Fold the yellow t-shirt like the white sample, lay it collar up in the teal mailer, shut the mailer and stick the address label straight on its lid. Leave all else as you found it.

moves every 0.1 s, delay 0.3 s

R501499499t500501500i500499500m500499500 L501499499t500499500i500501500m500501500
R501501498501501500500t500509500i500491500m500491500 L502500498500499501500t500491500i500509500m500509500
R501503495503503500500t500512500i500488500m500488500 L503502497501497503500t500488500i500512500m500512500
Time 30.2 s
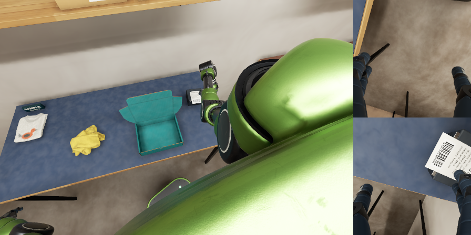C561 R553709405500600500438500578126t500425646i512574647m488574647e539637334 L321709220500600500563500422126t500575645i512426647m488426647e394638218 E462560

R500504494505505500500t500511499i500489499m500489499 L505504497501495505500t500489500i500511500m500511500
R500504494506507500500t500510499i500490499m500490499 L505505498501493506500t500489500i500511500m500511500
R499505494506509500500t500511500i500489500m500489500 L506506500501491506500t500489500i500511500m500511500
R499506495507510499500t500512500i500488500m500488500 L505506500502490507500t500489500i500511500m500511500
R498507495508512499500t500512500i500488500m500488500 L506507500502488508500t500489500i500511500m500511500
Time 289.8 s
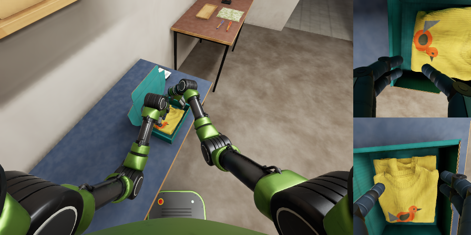C558 R495692394498599512591507458089t500446646i512553647m488553647e538639298 L476689360490599489545514588030t500524646i512477647m488477647e452654269 E500558

R509486493508493500500t500501500i500494500m500494500 L500495495505514501500
R510485492509492500500t500506499i500496499m500496499 L500494495506516501500
R511484490510490500500t500504500i500497500m500497500 L500493494506517501500
R513484489511490500500t500505500i500495500m500495500 L499493494507518501500
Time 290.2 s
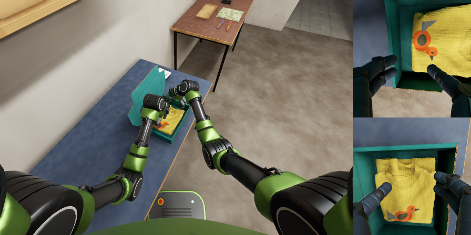C558 R497689393496598519593511464061t500461646i512540647m488540647e541643293 L476688359488599494554511583049t500534646i512467647m488468647e452655266 E500558

R514484488511490499500t500505500i500495500m500495500 L499493494508519501500
R515485488511491499500t500513497i500489498m500489498 L499493494508519501500
R515485487510491499500t500504500i500497500m500497500 L499493494508519501500
R516486487510491499500t500496501i500501501m500502501 L499493493509518501500
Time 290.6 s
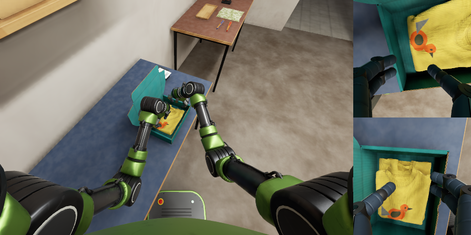C558 R500684391494595529596514475054t500465645i512536647m488536647e544647288 L476686358486599503568507573050t500534646i512467647m488467647e451656263 E500558

R516488487510491498500i500504501m500504501 L499492493509518501500
R517489486510491498500 L499492493510518501500
R518490485510491498500 L499492494510518501500
R519491485509491498500 L498493493511517501500
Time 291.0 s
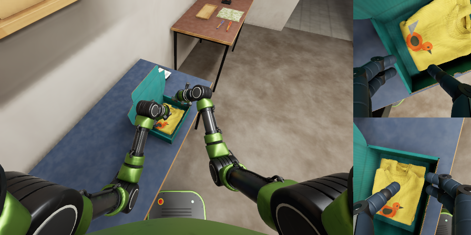C558 R506679387490590542598515490045t500469645i512531647m488531647e548651278 L475683356487597519585501553050t500534646i512467647m488467647e448657256 E500558

R519493484509491498500 L498493493511517501500
R520494483509491498500 L498493493511517501500
R521495481509492497500 L499492493512517501500
R522495480509492497500 L499492493512516501500
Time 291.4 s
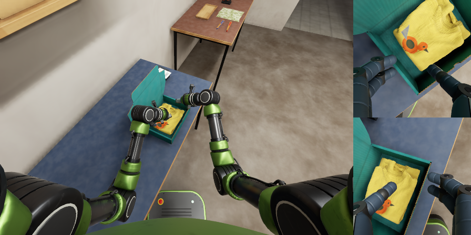C558 R513675382487585551599514503050t500466646i512533647m488533647e551654271 L475680354491594533594497533050t500534646i512467647m488467647e446658249 E500558

R525496479509493497500 L498492493513515501500
R526496477509493498500 L498492493513515501500
R528496475509494498500 L498492493514515501500
R528496473509494498500 L498492492514515501500
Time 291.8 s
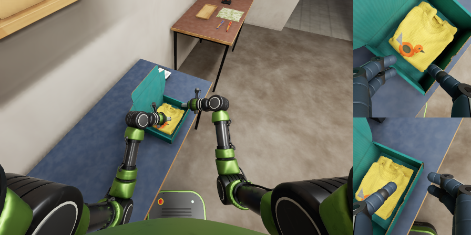C558 R520673376484579559598510515050t500466646i512533647m488533647e554656262 L474678353498588548599495512050t500534646i512467647m488467647e445658242 E500558

R529497472508495498500 L498492493514514500500
R529498473508496498500 L498493493514513500500
R527498475507497498500 L498493494513511500500
R524499477506498498500 L498494494512509500500
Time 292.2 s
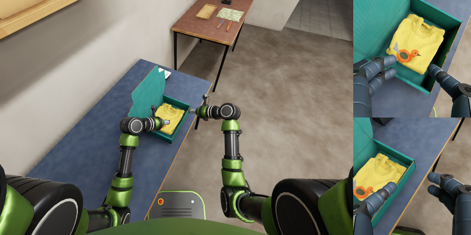C558 R529672369481573566597506522050t500466646i512533647m488533647e556658254 L474675351506580560600496495050t500534646i512467647m488467647e444658237 E500558

R520499481505499498500 L498495495509507500500
R516499484504499499500 L499496496507505500500
R510500490 L499497498505503500500
hold
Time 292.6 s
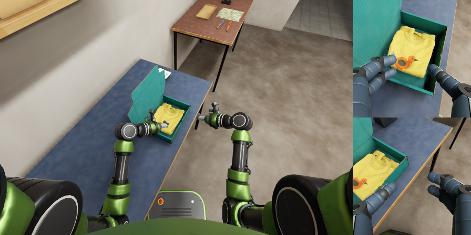C558 R539671361479567571596502527050t500466646i512533647m488533647e555658244 L474672349515569570598498480050t500534646i512467647m488467647e445657230 E500558

hold
L500500499
hold
hold
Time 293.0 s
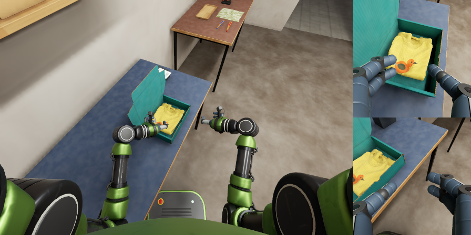C558 R543671357479565573596500528050t500466646i512533647m488533647e554658240 L473671349519564574597500476050t500534646i512467647m488467647e445657228 E500558

hold
R500497499 L500497499
R500490499e500491499 L500491499e500491501
R500481499e500482499 L500481499e500482501
R500473499e500475500 L500473499e500475501
R500470498e500474500 L500470499e500474502
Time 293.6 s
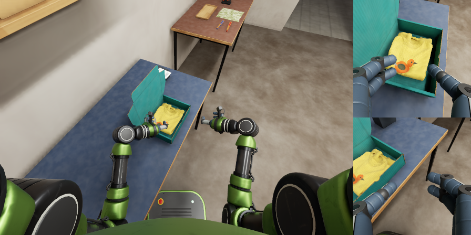C558 R543671357479565573596500528050t500466646i512533647m488533647e554658240 L473671349519564574597500476050t500534646i512467647m488467647e445657228 E500558

R500470499e500474501 L500470499e500475502
R500474499e500475500 L500474499e500475501
R500483500e500478498 L500483499e500478499
hold
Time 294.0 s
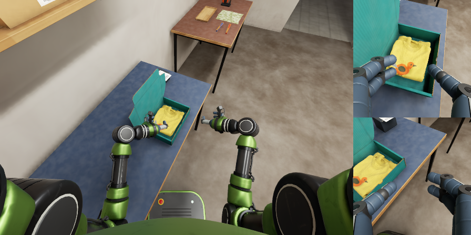C558 R543670357479565573596500528050t500466646i512533647m488533647e554658240 L473671349519564574597500476050t500534646i512467647m488467647e445657228 E500558

hold
hold
hold
hold
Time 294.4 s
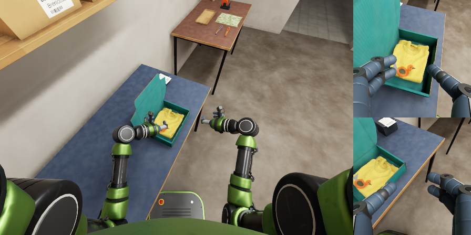C558 R543671357479565573596500528050t500466646i512533647m488533647e554658240 L473671349519564574597500476050t500534646i512467647m488467647e445657228 E500558

B500499501
B501494506
B501488512
R501500499 B501481519
R503500499 B502474525
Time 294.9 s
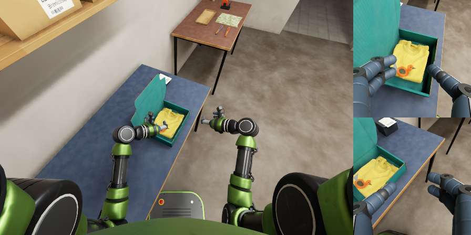C558 R543671357479565573596500528050t500466646i512533647m488533647e554658240 L474672349519564574597500476050t500534646i512467647m488467647e445657228 E500558

B503468531
B504462537
B505457542
B505452547
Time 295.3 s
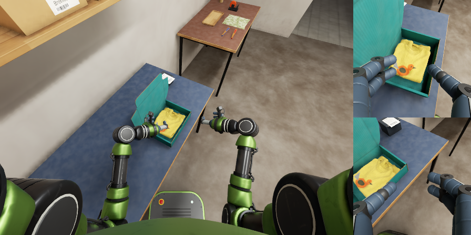C558 R544671357479565573596500528050t500466646i512533647m488533647e554658239 L474672349519564574597500476050t500534646i512467647m488467647e444657229 E500558

B506448552
B507444556
B507440559
B507437562
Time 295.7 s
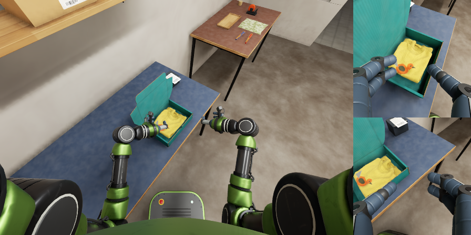C558 R543671357479565573596500528050t500466646i512533647m488533647e552658239 L474672349519564574597500476050t500534646i512467647m488467647e443657229 E500558

B508434565
B509432567
B509431569
B509431569
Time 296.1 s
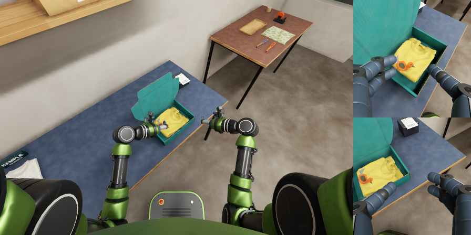C558 R543671357479565573596500528050t500466646i512533647m488533647e551658239 L474671349519564574597500476050t500534646i512467647m488467647e442657230 E500558

B509431569
B509431569
B509432568
B508434565
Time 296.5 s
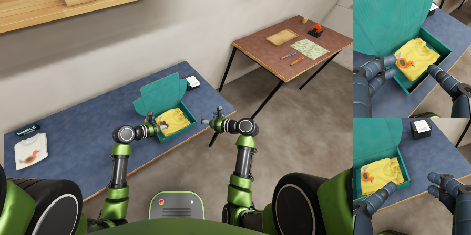C558 R543671357479565573596500528050t500466646i512533647m488533647e551658239 L473671349519564574597500476050t500534646i512467647m488467647e441657230 E500558

B508436563
B507439560
B507443557
B506447553
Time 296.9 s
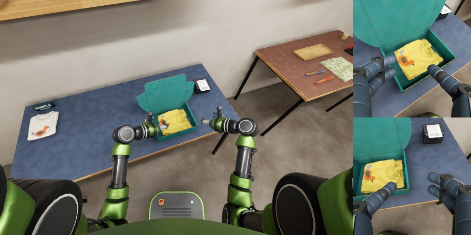C558 R543671357479565573596500528050t500466646i512533647m488533647e551658239 L473671349518564574597500476050t500534646i512467647m488467647e441657229 E500558

B506451548
B505456543
B504462538
B503468533
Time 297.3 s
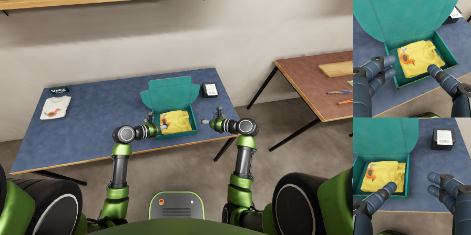C558 R543671357479565573596500528050t500466646i512533647m488533647e551658239 L473671349518564574597500476050t500534646i512467647m488467647e442657229 E500558

B502474526
B501480520
B501486514
B501492507
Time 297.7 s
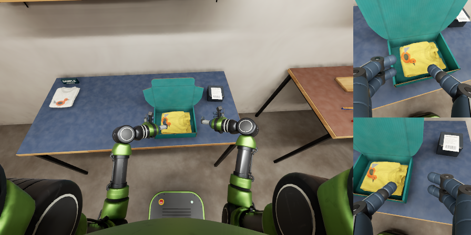C558 R543671357479565573596500528050t500466646i512533647m488533647e552658239 L473671349518564574597500476050t500534646i512467647m488467647e442657228 E500558

hold
hold
hold
hold
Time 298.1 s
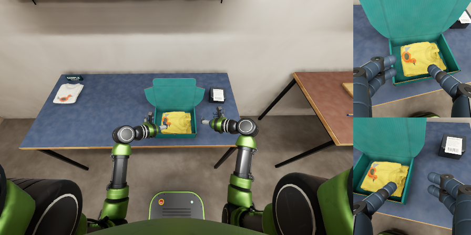C558 R543671357479565573596500528050t500466646i512533647m488533647e553658240 L473671349518564574597500476050t500534646i512467647m488467647e444657228 E500558

hold
hold
E499498
E500486
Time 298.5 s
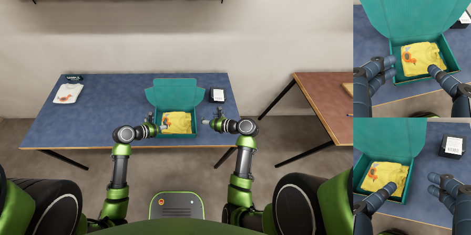C558 R543671357479565573596500528050t500466646i512533647m488533647e555658240 L474671349519564574597500476050t500534646i512467647m488467647e445657228 E500558

E500468
E500457
E500464
hold
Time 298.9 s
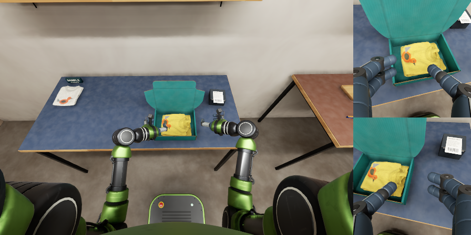C557 R543672357479565573596500528050t500466646i512533647m488533647e554658239 L473672348518564574597500476050t500534646i512467647m488467647e445657227 E500556

hold
hold
hold
hold
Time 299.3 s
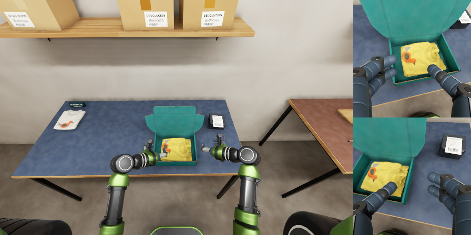C548 R543675355479565573596500528050t500466646i512533647m488533647e554661238 L473675347519564574597500476050t500534646i512467647m488467647e445660226 E500548

hold
R500500504502499501500t500498500i500502500m500502500 L496500505502501499500t500502500i500498500m500498500
R501502510504498502500t500490500i500510500m500510500 L491502513504502498500t500510500i500490500m500490500
R502503519507497503500 L485503522507503497500
R502505525510497503500 L481504529510503497500
R502505529511497504500 L479505533511503496500
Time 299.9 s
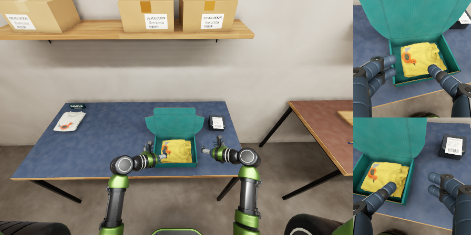C548 R543675356478564574596500528052t500465646i512534647m488534647e554661238 L473675348519563575597500475052t500535646i512466647m488466647e445660226 E500548

R502506529512496504500 L477506535512504496500
R503505529512496504500 L477505536512504496500
R503505529512496504500 L476505536512504496500
R503505530512496504500 L477505536511504496500
